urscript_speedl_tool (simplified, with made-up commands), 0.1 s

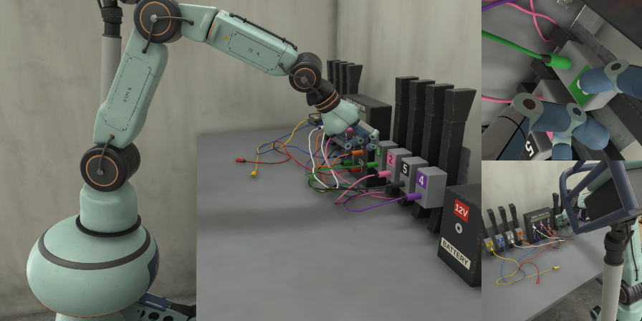R 290 312 902, 58 81 8, 80 -59 13, 35, tips 0 28 103, 21 12 133, -21 12 133. Base. Camera 447, -2 33 94, 100 6 0

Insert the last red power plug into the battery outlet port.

speedl(in_tool([0.011, -0.054, -0.052, 0.00, 0.03, -0.03]), a=5)
rq_move(192)
set_thumb([0.000, 0.000, 0.000])
set_index([0.000, 0.000, 0.000])
set_middle([0.000, 0.000, 0.000])
set_base([0.000, 0.000, 0.00])
